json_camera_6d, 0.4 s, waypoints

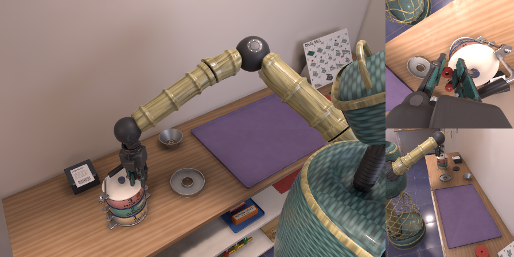R -198 183 1111, 4 77 64, -99 -7 14, 26. Base. Camera 1087, -3 -76 -65
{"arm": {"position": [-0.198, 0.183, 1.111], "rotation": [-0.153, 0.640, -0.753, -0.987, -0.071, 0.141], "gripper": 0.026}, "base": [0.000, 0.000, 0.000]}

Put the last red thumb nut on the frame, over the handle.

{"arm": {"position": [-0.323, 0.225, 1.034], "rotation": [0.015, 0.645, -0.764, -0.999, 0.031, 0.007], "gripper": 0.000}, "base": [0.000, 0.000, 0.000]}
